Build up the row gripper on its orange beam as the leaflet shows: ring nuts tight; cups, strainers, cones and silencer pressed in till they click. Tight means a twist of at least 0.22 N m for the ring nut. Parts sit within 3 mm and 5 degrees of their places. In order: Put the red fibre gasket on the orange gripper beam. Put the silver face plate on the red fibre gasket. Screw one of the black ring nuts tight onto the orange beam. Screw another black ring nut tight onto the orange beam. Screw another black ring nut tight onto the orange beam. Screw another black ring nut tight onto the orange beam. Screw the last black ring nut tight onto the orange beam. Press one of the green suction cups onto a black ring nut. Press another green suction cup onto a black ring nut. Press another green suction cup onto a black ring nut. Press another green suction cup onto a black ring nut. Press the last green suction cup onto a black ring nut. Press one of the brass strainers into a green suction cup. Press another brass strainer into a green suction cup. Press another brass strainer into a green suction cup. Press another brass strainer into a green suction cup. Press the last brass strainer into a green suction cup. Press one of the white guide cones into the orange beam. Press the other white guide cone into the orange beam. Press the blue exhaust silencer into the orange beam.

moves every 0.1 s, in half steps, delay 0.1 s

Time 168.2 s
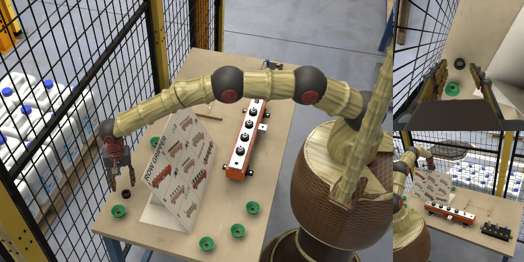C546 R425813484500600500599500513055e521696483

R504504499500492500500
R507510495500482500500
R507516493500474500500
R507520493500472500500
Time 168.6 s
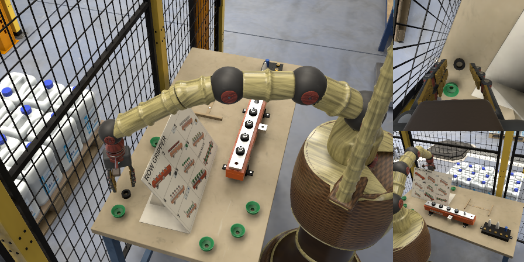C546 R425815483500600500598500519055e520697483

R507528495500478500500
R506534497500484500500
R504530499
R504520501
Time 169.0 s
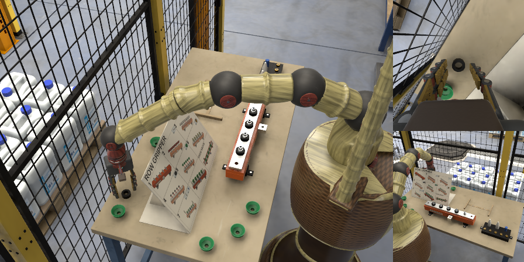C546 R426821482501600500594500535055e519701483

R504508501500500502500
hold
hold
R504494501500500500467
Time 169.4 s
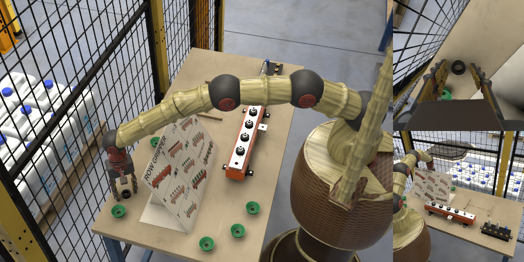C546 R426825482500600500593500536055e519703483

hold
hold
hold
hold
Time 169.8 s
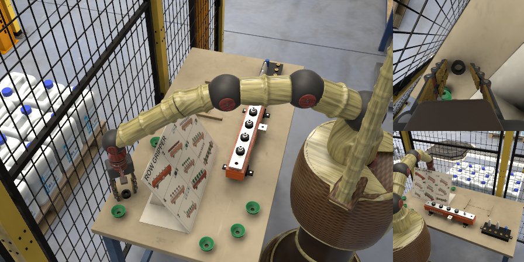C546 R426825482500600500593500536050e519703483

hold
hold
hold
hold
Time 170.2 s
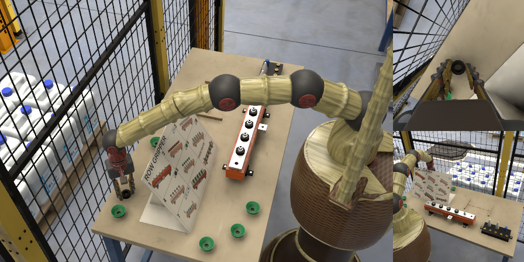C546 R426825482500600500593500536034e519703483

hold
hold
hold
R504480501
R505462505500498500500
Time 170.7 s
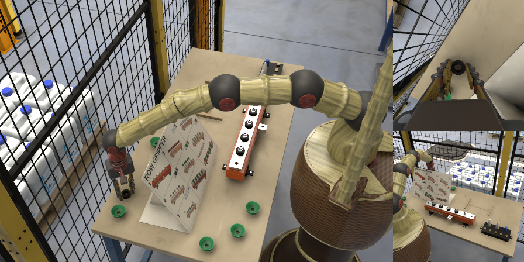C546 R426825482500600500593500536033e519703483

R511444524500488500500
R520442547500478500500
R526452572500470500500
R530468589500462500500
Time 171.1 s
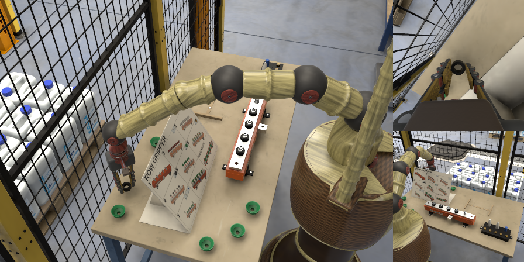C546 R428816487500600500590500543033e521695485

R533480596500458498500
R535484598502458498500
R533482598502458500500
R535482598502458500500
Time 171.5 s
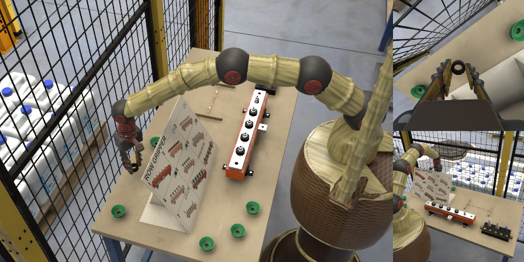C546 R434811506500600499574500567033e525687495

R535482596502458500500
R535482598502456500500
R536482604502454498500
R537480610502452498500
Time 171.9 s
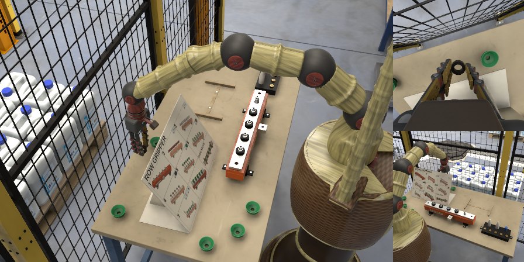C546 R440809526499600500549501587033e529683506

R540478617502448500500
R544478621502446500500
R547478624500444500500
R550478620502444498500
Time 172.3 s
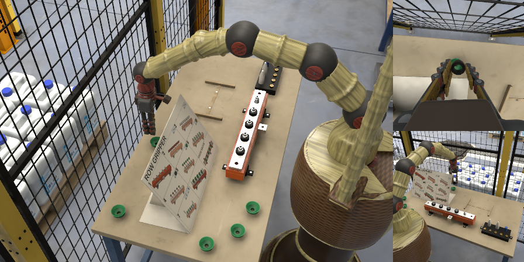C546 R448805551500600500514500599033e534680518

R559478613502442498500
R570478603502440500500
R585476587502438500500
R599476570502438498500
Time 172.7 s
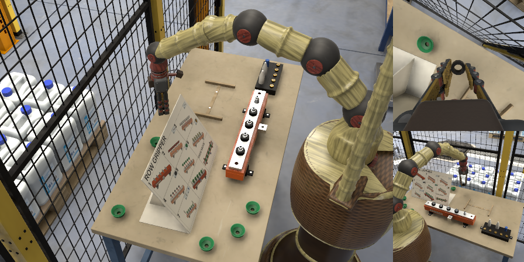C546 R460801575500600499472500596033e541678531

R610476550502438498500
R621478531500438498500
R627478516500440498500
R630480506500442498500
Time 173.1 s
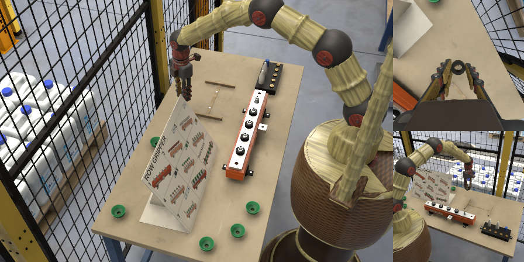C546 R482797586499600500433500574033e553666535

R633480499500444498500
R634480495500446498500
R634480493500446498500
R632480494501444496500
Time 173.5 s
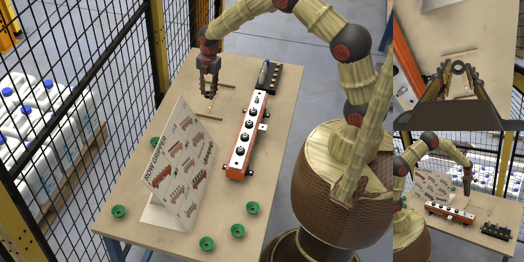C546 R509793587499600500409499541033e569653534

R632482494501444496500
R630484494501446496500
R622490493500450498500
R608496495500456498500
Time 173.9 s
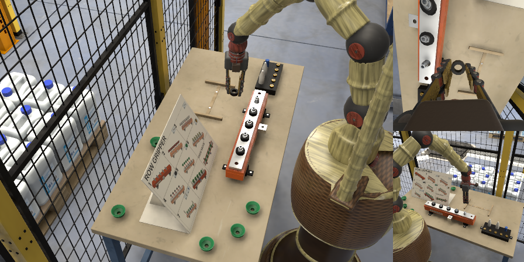C546 R536790585499600500400499502033e585643531

R585502496500464498500
R565506497501472496500
R543508498501482496500
R527508498500490498500
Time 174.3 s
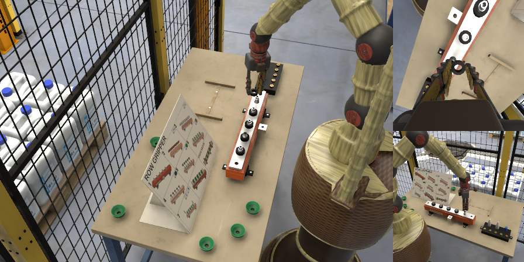C546 R555791585499600500403499475033e594640530

hold
hold
hold
hold
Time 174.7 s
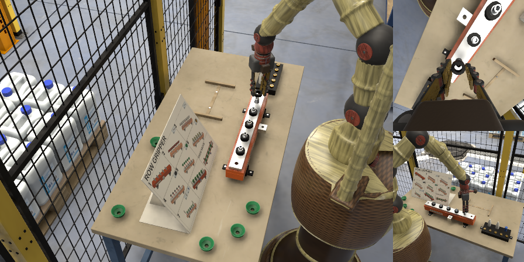C546 R558792585500600500404500471033e595640530

hold
R501498496
hold
R501498496
hold
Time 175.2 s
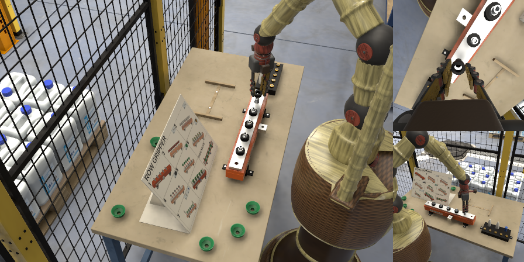C546 R558792584500600500404500471033e595640530

hold
R500508498500494500500
R500518500500488500500
R500524500
R500520500
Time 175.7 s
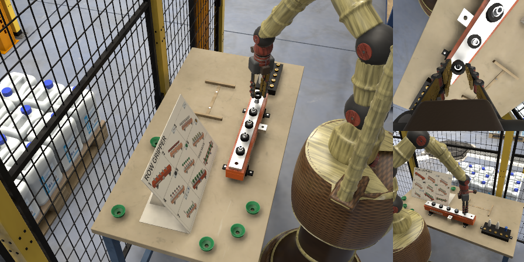C546 R558794584500600500406500467033e594641531

R502518498
R502518498
R502518498
R502516500500504500500
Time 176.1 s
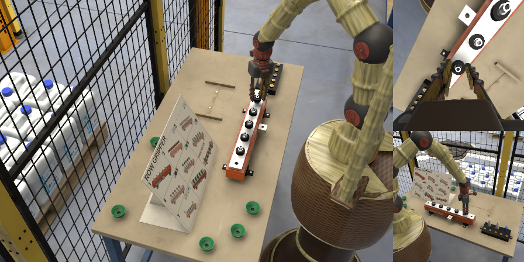C546 R558799584500600500406500466033e592644534

R502510498500526500500
R502504498500554502500
R502504498500582502500
R502504498500602502500
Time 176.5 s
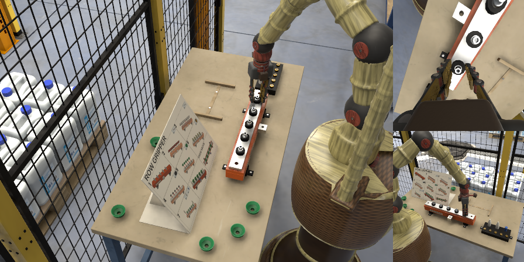C546 R558801584500600500403500478033e591645535

R502504498500612502500
R502504498500614502500
R503504496500614502500
R503504496500614502500
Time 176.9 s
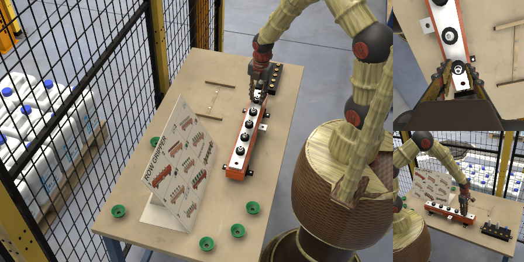C546 R558801585500600500418500557033e591645535

R503504496500612502500
R503504496499612504500
R503504496499614504500
R501504496500614502500
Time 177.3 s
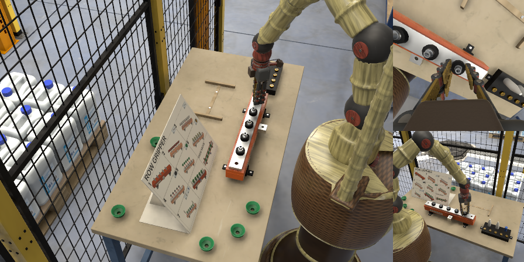C546 R558801585500600500485500599033e591645535

R501504496500614500500
R501504496500614502500
R501504496500614502500
R501504496500612502500
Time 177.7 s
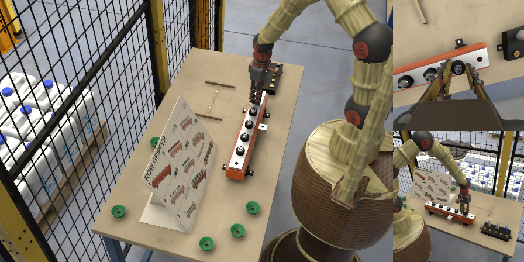C546 R558801585500600500562499578033e591645535

R501504496500612502500
R499504496499614504500
R499504496499614504500
R499504496499614504500
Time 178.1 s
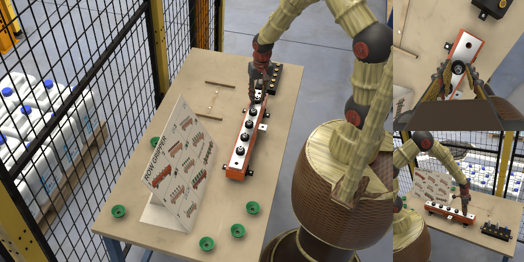C546 R558801585501600500600499509033e591645535

R499504496499614504500
R498504498499614504500
R498504498499612504500
R498504498502612502500
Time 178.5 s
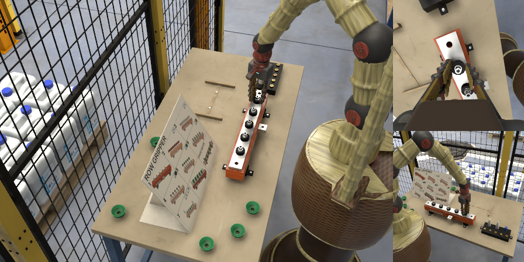C546 R558801585501600500574499433033e591645535

R498504498502614502500
R498504498502614502500
R500504498502614502500
R500504498502610502500
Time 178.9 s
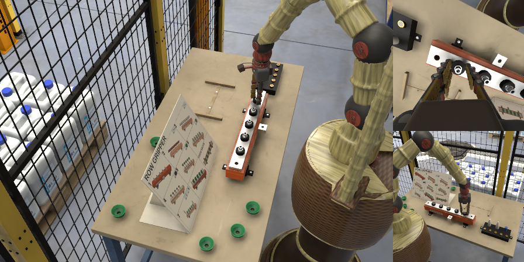C546 R558801584501600500502500400033e591645535

R500504498502596502500
R500504498502574502500
R500504498500542502500
R500504498500516500500
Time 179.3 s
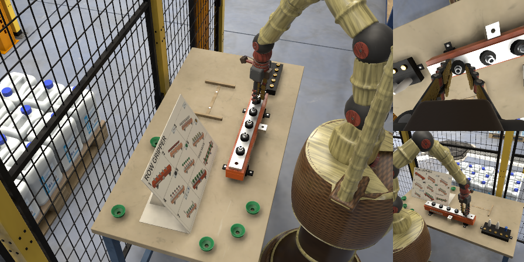C546 R558801584500600500439500421033e591645535

hold
hold
R500504498500500500511
hold
hold
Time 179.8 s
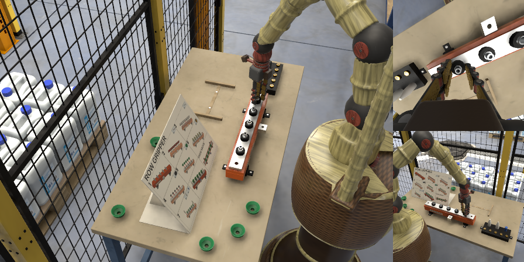C546 R558801584500600500434500425033e591645535

hold
hold
hold
R505494497502496502500
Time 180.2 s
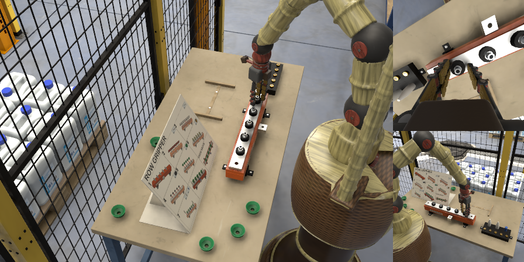C546 R558803585501600500434500425044e591646536

R502496498500474500500
R502496498500446500500
R500496500500418500500
R500496498500400500500
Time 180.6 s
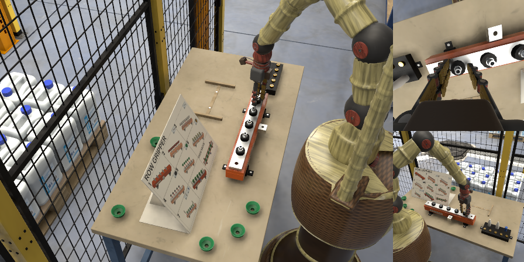C546 R558802584500600500456500410044e591645535

R502496498502390498500
R502498498502388498500
R502498498500388500500
R500496498500388500500
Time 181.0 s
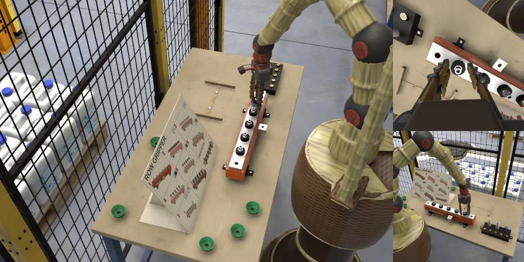C546 R558802584500600500533500406044e591645535

R500496498500390500500
R502496498500390498500
R502498498500388498500
R500496500500388500500
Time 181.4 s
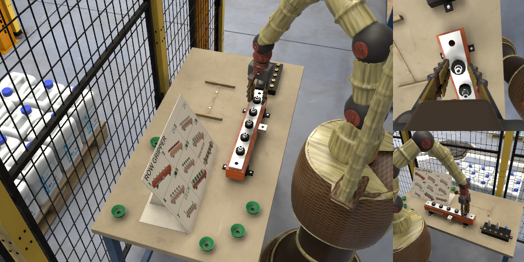C546 R558802584500600500591500459044e591645535

R500496498500390500500
R502496498502390500500
R502498498502388498500
R502496498500388498500
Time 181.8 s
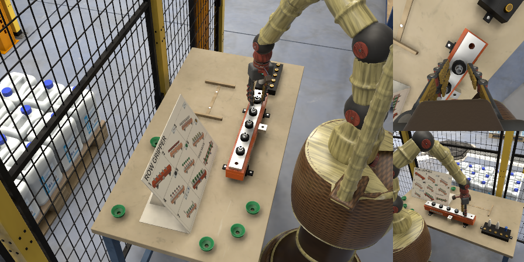C546 R558802584500600500593500537044e591645535

R500496498500388498500
R502496498500388500500
R502498498500388500500
R502496498502390500500
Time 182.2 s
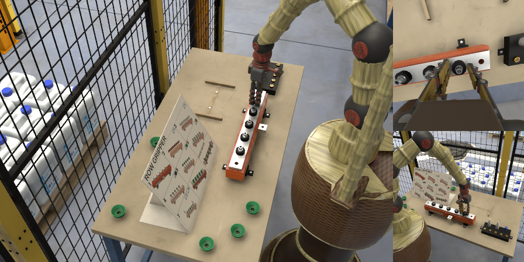C546 R558802584500600500536500593044e591645535

R500496498502390500500
R500496498500388498500
R500498500500388498500
R502498500500390500500
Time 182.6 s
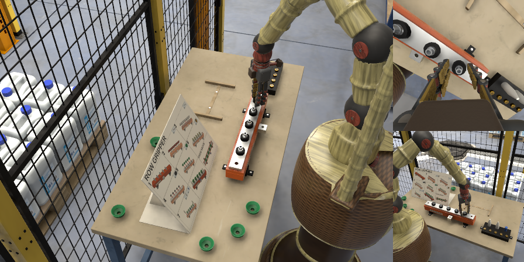C546 R558802584500600500467500594044e591645535

R502496498502390500500
R502496498502388500500
R501496496502388498500
R500496498500392498500
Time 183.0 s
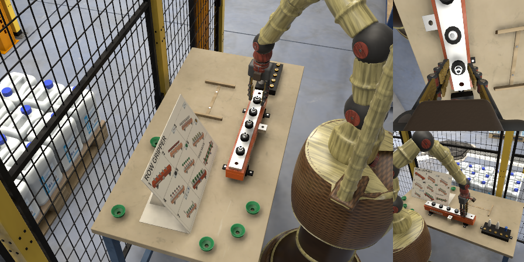C546 R558802584500600500405500531044e592645535

R500496498500406500500
R502498500500428500478
R502498498500460500500
R502496498500486500500
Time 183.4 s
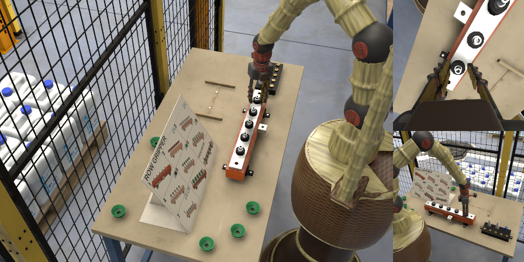C546 R558802585500600500404500471044e591645535

hold
hold
hold
R500498498
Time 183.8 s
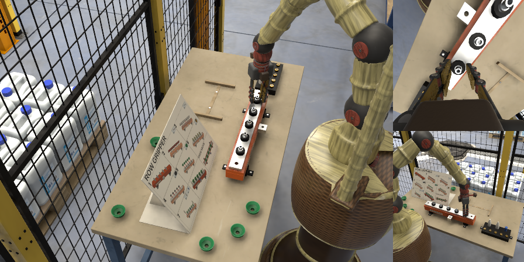C546 R558801584500600500405500469035e591645535

hold
hold
hold
R500498498500504500500
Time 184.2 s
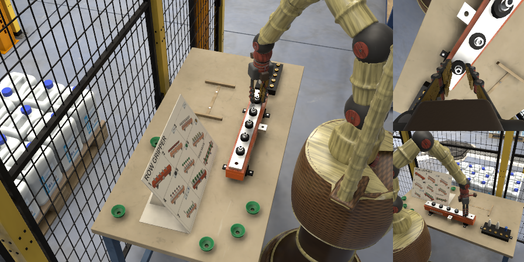C546 R558801584500600500405500469033e591645535

R500498498500526500500
R500498498500554500500
R500498498500582502500
R500498498500600502500
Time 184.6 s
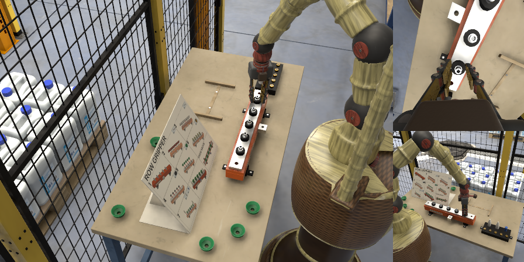C546 R558801584500600500401500488033e591645535

R500498498500610502500
R502498498500612502500
R502498498500612502500
R502498498500612502500
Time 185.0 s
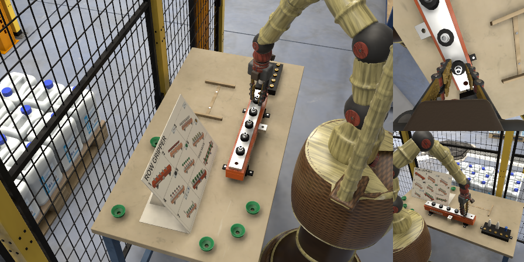C546 R558801584500600500420500560033e591645535

R502498498500612502500
R503498496500612502500
R503498496500610502500
R503498496500610500500
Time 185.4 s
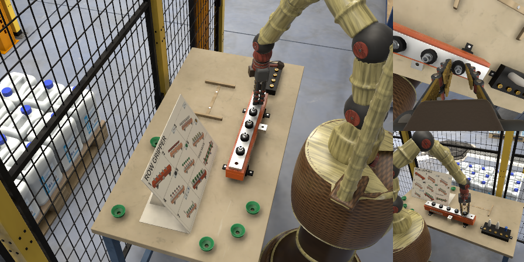C546 R558802585500600500499500600033e591645535

R503498496498612500500
R503498496498612502500
R501498496500612502500
R501498496500612502500
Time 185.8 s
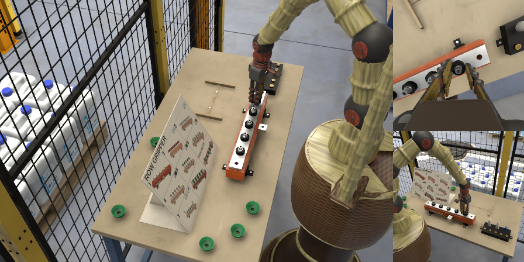C546 R558802585500600500571499570033e591645535

R501498496498612502500
R501498496498610502500
R501498496499610504500
R501498496499612504500
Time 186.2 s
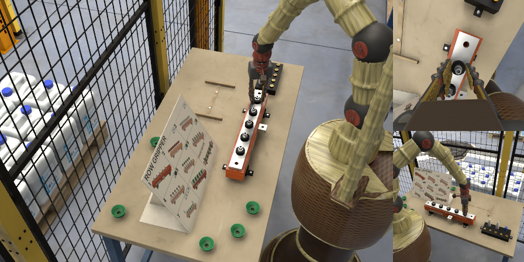C546 R558802585501600500600499497033e591645535

R499498496500612502500
R499498496500612502500
R499498496502612502500
R499498496502612502500
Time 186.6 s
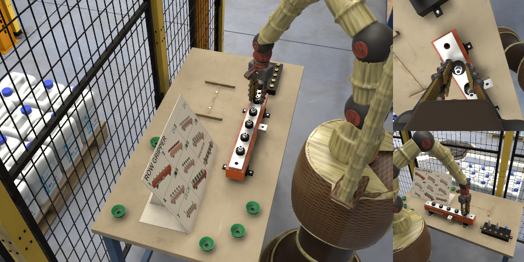C546 R559802585501600499566499425033e591645535

R499498496502610502500
R498498498502610502500
R498498498502612502500
R498498498502610502500
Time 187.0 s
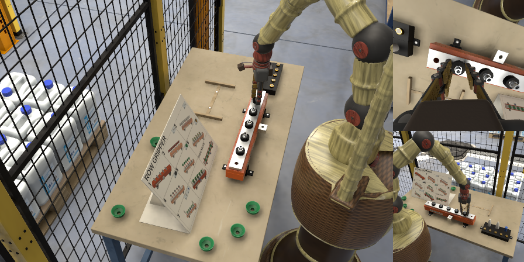C546 R558802584500600500492500400033e591645535

R498498498500594502500
R498498498500572502500
R498498498500542500500
hold
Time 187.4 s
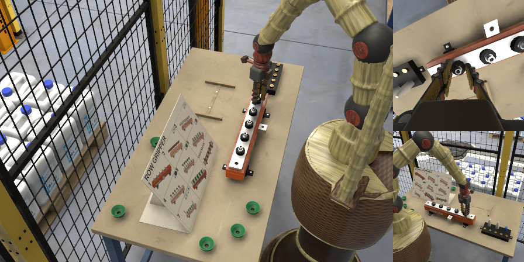C546 R558802584500600500435500424033e591645535

hold
hold
R500498500500498502511
hold
hold
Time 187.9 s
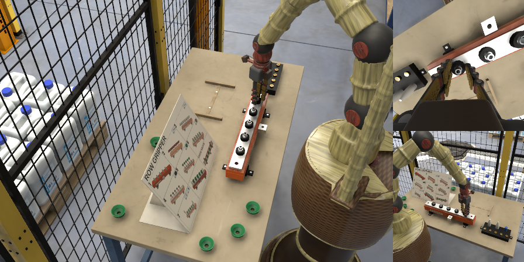C546 R558802584500600500433500426033e591645535

hold
hold
hold
R501496496502486500500
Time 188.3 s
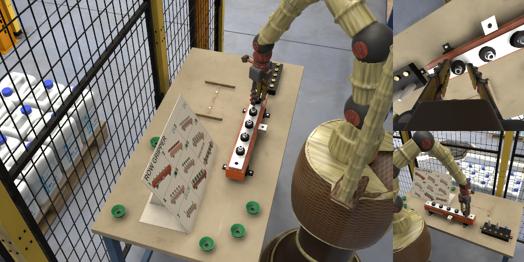C546 R558802585500600500434500425044e591645536

R501496496502460500500
R500496498500430498500
R502496500500406498500
R502498500500394500500
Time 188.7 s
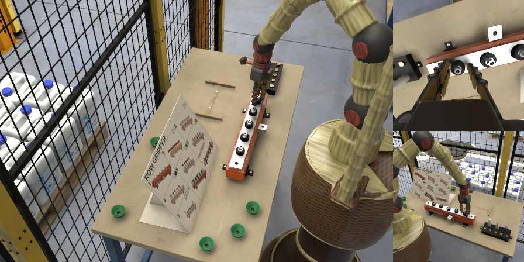C546 R558802584500600500456500410044e591645535

R502498498500390500500
R502496498500388500500
R500496498500388498500
R500496498502390498500
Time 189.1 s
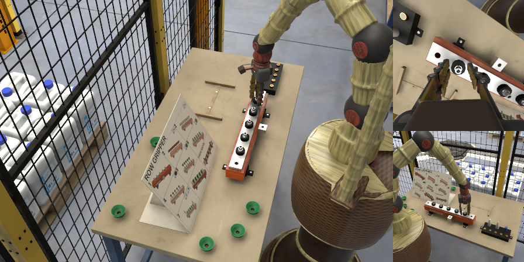C546 R558802584500600500533500406044e591645535

R500498498500390500500
R502498498500388500500
R502498498500388500500
R502496498500388500500
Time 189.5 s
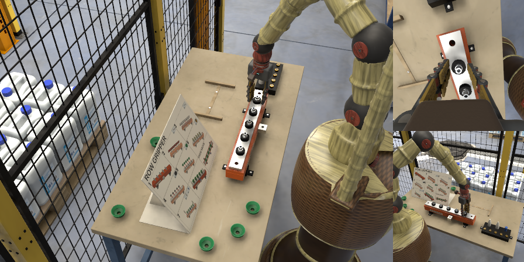C546 R558802584500600500591500459044e591645535

R502496498502390498500
R502496498502390498500
R500498498500388498500
R500498500500388500500
